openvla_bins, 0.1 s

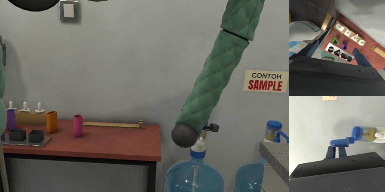R 202 58 1070, 35 -31 89, 23 94 24, 11. L -670 -143 1187, -5 97 24, 95 -3 31, 110. Camera 1238, 5 -97 -24

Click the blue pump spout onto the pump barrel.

133 138 130 129 132 137 0 128 128 128 128 128 128 255
